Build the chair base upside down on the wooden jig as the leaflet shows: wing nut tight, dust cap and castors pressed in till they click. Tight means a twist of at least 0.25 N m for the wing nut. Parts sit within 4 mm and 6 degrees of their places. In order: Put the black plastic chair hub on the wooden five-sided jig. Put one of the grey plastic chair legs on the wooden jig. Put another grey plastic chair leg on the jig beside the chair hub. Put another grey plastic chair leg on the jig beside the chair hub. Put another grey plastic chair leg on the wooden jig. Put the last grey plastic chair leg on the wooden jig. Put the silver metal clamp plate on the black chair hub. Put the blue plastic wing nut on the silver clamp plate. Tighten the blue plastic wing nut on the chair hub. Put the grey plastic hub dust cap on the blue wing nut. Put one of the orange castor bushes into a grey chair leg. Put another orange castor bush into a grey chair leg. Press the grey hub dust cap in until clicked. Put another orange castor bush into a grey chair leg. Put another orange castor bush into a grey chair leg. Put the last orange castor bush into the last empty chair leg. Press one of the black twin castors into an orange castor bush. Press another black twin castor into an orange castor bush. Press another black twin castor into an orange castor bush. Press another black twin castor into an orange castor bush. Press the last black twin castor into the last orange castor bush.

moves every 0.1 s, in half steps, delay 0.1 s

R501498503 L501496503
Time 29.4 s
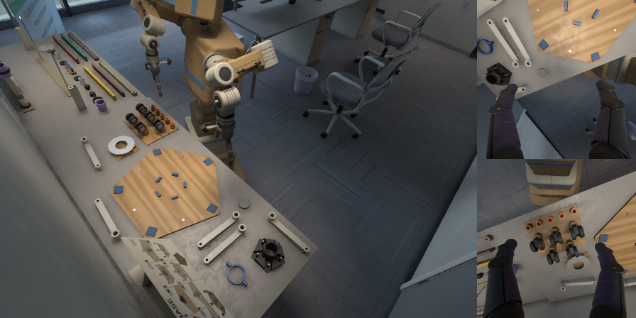C550 R412704537500600500538500408126t500426646i500574647e397624588 L501684416500600500462500592126t500575646i500426647e530612462

L502498504
L503506506502504501500
L506520510504510505500
L506534513508514507500
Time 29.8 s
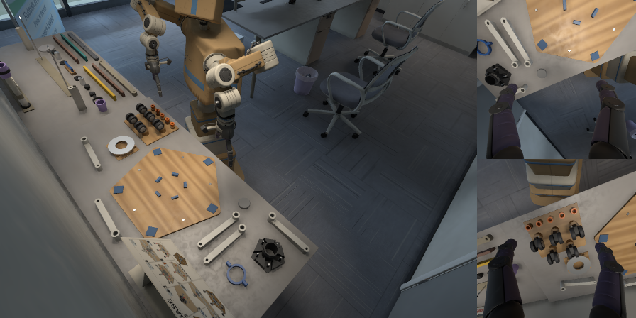C550 R411704537500600500538500408126t500426646i500574647e397624588 L501685417499600501464499593126t500575646i500426647e530612462

L506548517510522511500e524542479
L500560523513530513500e528556472
L489572531514538515500e526566469
L478580538515546518500e521572468
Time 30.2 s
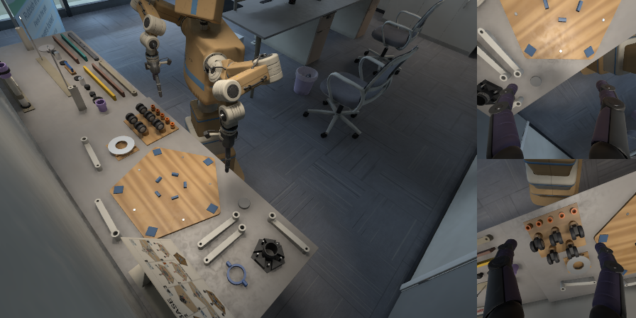C550 R412704537500600500538500408126t500426646i500574647e397624588 L501698421492599511483488598126t500575646i500426647e536621459

L464586546515554523500e512582463
L448586553515564525500e501586459
L431578557512572528500e487588455
L418570563508580530500e474586454
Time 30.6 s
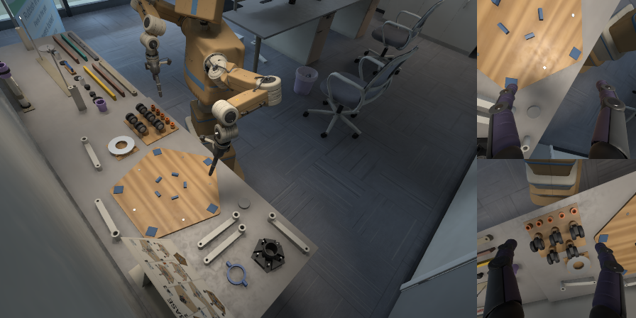C550 R412704537500600500538500408126t500426646i500574647e397624588 L491717431484595528530478593126t500575646i500426647e539638451

L410558565504586533500e457578454
L405544567499592534500e443564455
L404530564493598535500e429550456
L410516558487600534500e419532459
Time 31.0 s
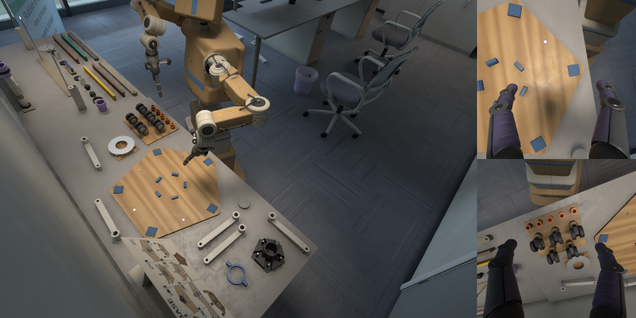C550 R411704537500600500538500408126t500426646i500574647e397624588 L471730445485590540585491552126t500575646i500426647e531655441

L418504549483598532500e417516467
L430494540479594527500e420502474
Re503502495 L442486528476592525500e421482481
L451480515473584521500e430468489
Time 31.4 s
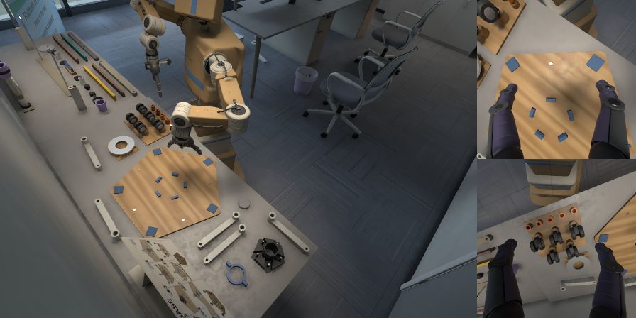C550 R411704537500600500538500408126t500426646i500574647e397624588 L454731455494593536597514479126t500575646i500426647e512659434

L459474503471582518500e434456494
L468472495471572510500e440448499
L477472489472562509500e456452504
R502496504 L482472487475552506500e466458506
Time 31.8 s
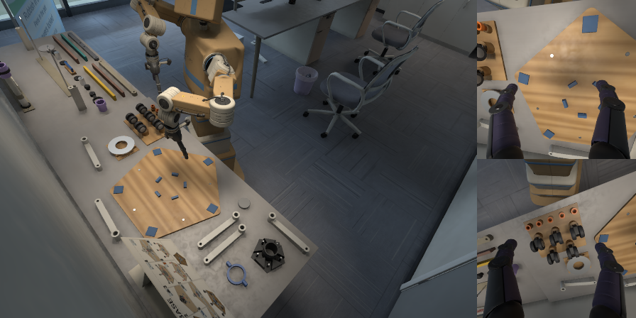C550 R411704537500600500538500408126t500426646i500574647e397624588 L446726454499599517566513426126t500575646i500426647e498650432

L489474487480540502500e470464508
L491478488481532500500e478470506
L495484492486522501500e484476507
L498488496493512500500
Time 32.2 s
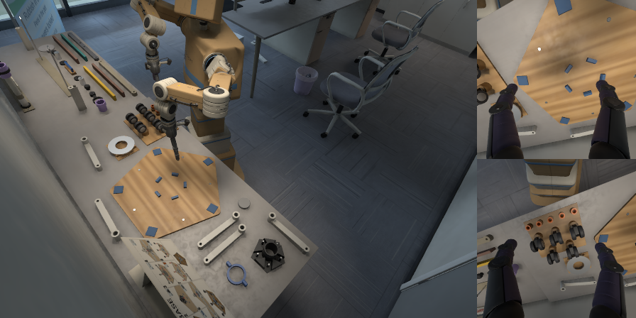C550 R412704537500600500538500408126t500426646i500574647e397624588 L443722450500600502541502409126t500575646i500426647e492642434

hold
hold
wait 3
L503494506
hold
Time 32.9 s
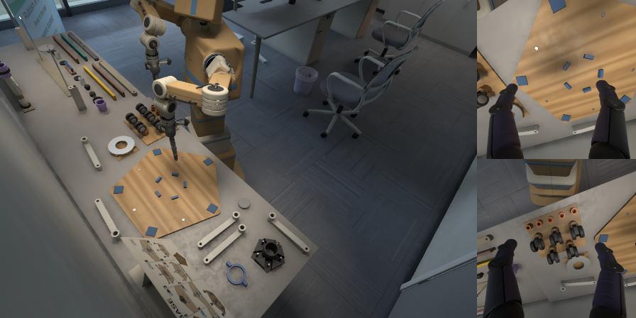C550 R412704537500600500538500408126t500426646i500574647e397624588 L443721450500600500539500408126t500575646i500426647e491640434

hold
hold
B500501503
B499506513
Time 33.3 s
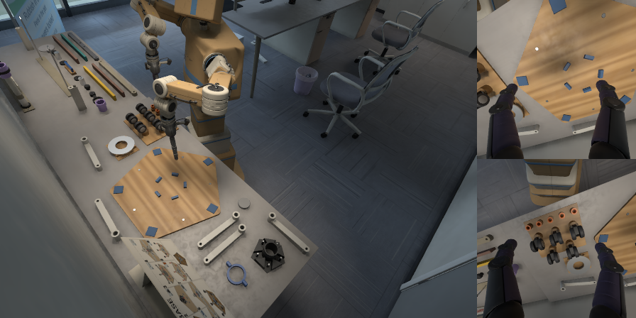C550 R412704537500600500538500408126t500426646i500574647e397624588 L443721450500600500539500408126t500575646i500426647e492640434

B498513529
B497519545
B495524556
B495528563
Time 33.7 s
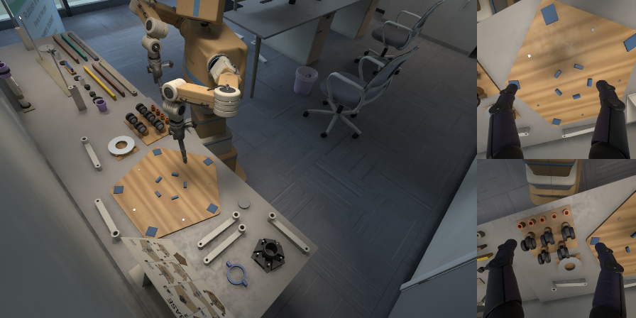C550 R417704528500600500546500411126t500426646i500574647e399624577 L456720444500600500546500411126t500575646i500426647e506640432

B495529567
B495527564
B495524554
B496519542
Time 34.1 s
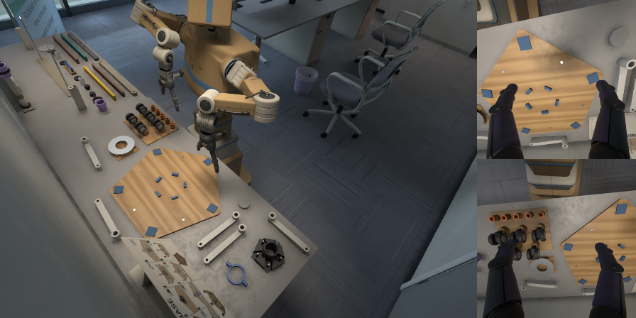C550 R434704507500600501562501422126t500426646i500574647e406624553 L488721432500600501562501422126t500575646i500426647e539640431

B498512527
B500506513
B504505513
B509510527
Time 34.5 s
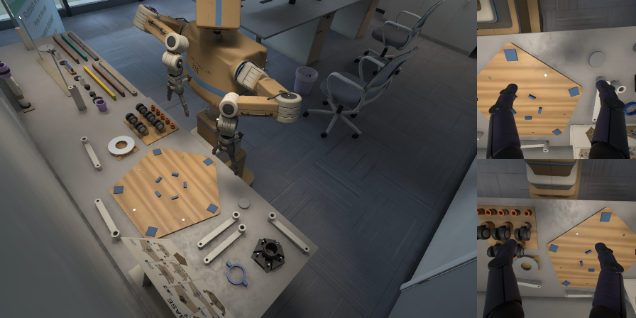C550 R443704500500600500569500427126t500426646i500574647e410624542 L504721430500600500569501428126t500575646i500426647e554640432

B514516542
B517521553
B519525562
B520526566
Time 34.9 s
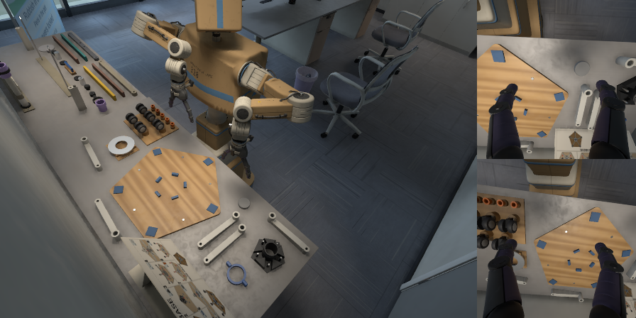C550 R450704486500600500577500436126t500426646i500574647e414624524 L519721424500600500577500436126t500575646i500426647e569640433

R500498504 B500500500
hold
hold
R485496514
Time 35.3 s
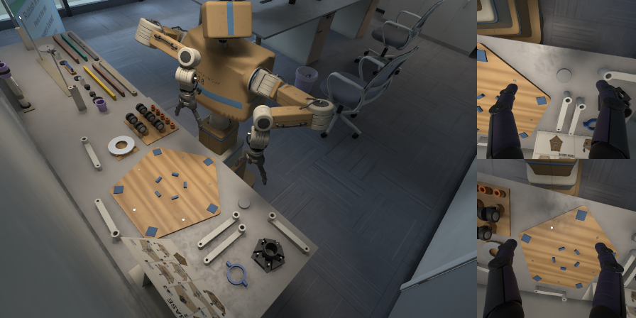C550 R457704477499600501581501441126t500426646i500574647e414624515 L529721419499600501581501442126t500575646i500426647e576639432

hold
hold
hold
hold
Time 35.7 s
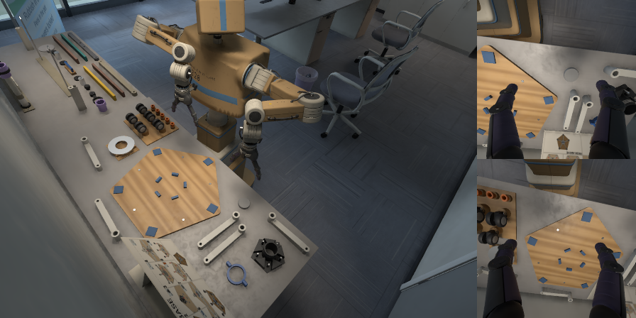C550 R455704481500600500580500440126t500426646i500574647e416624517 L527721422499600501580501440126t500575646i500426647e576640434

R490498508 L488492505
hold
L502498501
hold
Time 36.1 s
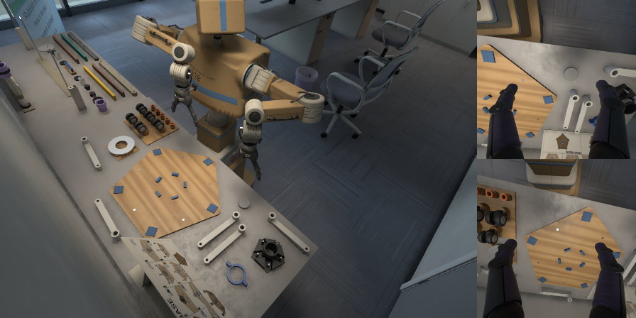C550 R454704481500600500580500440126t500426646i500574647e416624517 L526720422500600500580500440126t500575646i500426647e576640433

hold
hold
hold
hold
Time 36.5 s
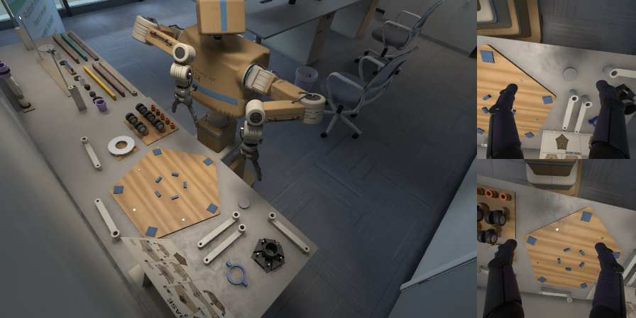C550 R455704480500600500580500440126t500426646i500574647e416624517 L526720422500600500580500441126t500575646i500426647e576640433

B497502503
B490508513
B481516525
B472523535
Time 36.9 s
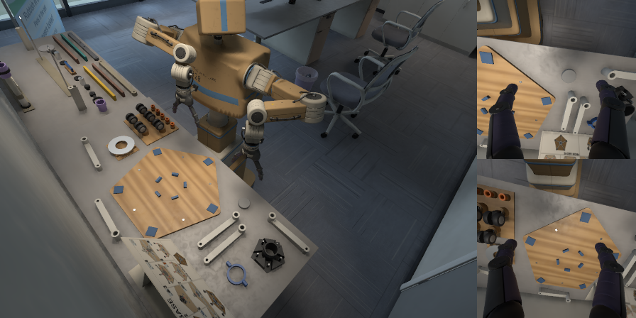C550 R457705480500600500581500442126t500426646i500574647e419624516 L530720423500600500581500442126t500575646i500426647e580640436

B467527541
B466528543
B469526540
B475520531
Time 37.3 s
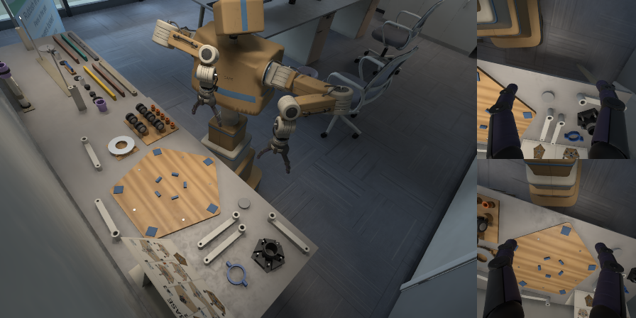C550 R483704482500600500587500452126t500426646i500574647e439624512 L562721433499600500588501452126t500575646i500426647e609640452

B484513519
hold
hold
hold
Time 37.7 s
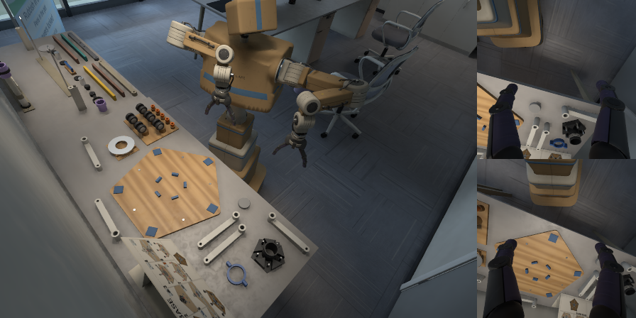C550 R495704484500600500590500457126t500426646i500574647e449624512 L577720440499600500591501457126t500575646i500426647e623640461

hold
hold
hold
hold
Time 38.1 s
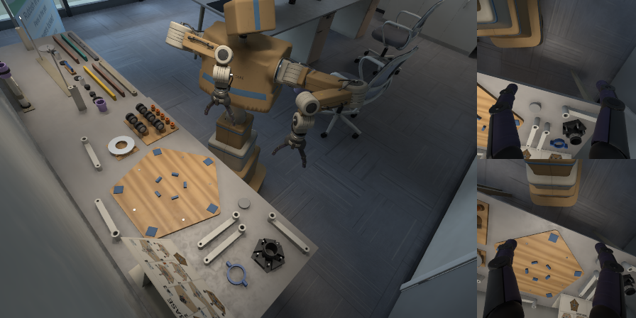C550 R495704484500600500590500457126t500426646i500574647e450624512 L577721440500600500590500457126t500575646i500426647e623640461

hold
hold
hold
B500501500
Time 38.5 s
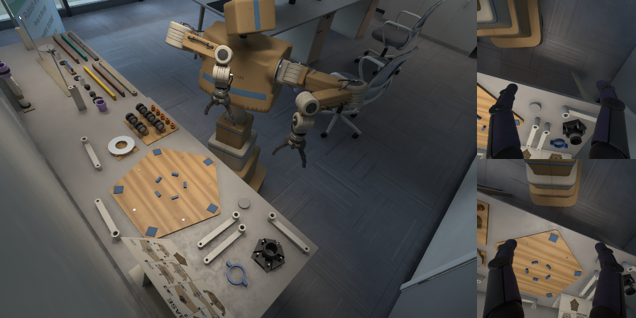C550 R495704483500600500590500457126t500426646i500574647e450624512 L577720440500600500590500457126t500575646i500426647e623640461

B502505500
B505512500
B508519500
B510525500
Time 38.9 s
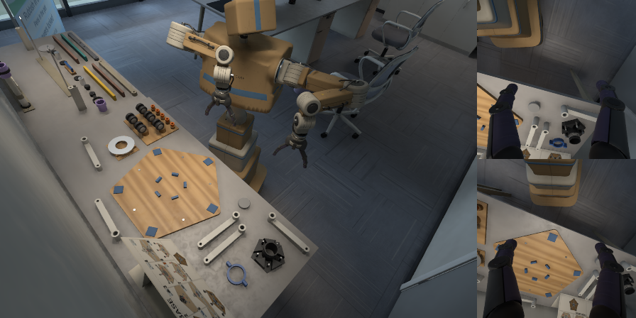C550 R496704482500600500590500457126t500426646i500574647e452624509 L578720438500600500590500457126t500575646i500426647e625640459

B513531500
B516538499
B518543499
B520549500
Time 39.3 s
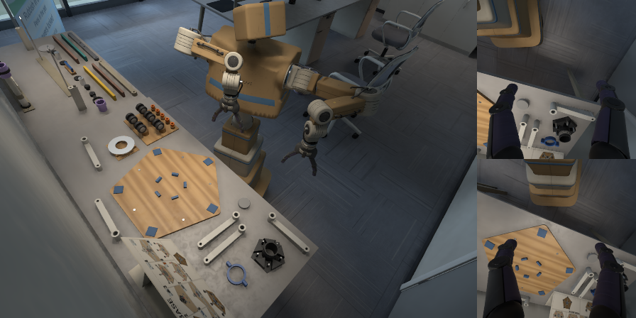C550 R506704471500600500590500457126t500426646i500574647e462624499 L588720427500600500590500457126t500575646i500426647e635640448

B521552500
B523557500
B525560500
B526562499
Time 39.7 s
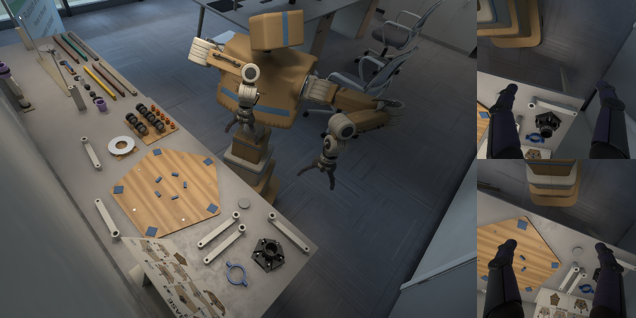C550 R523704452500600500590500457126t500426646i500574647e478624481 L605720409500600500590500457126t500575646i500426647e651640430

B527565499
B527565500
B527567500
B527566499
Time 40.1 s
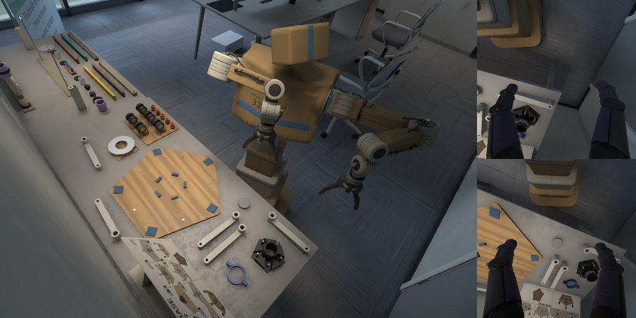C550 R543704430500600500590500457126t500426646i500574647e498624458 L625720386500600500590500457126t500575646i500426647e671640407

B526564499
B526563500
B525560500
B524557500
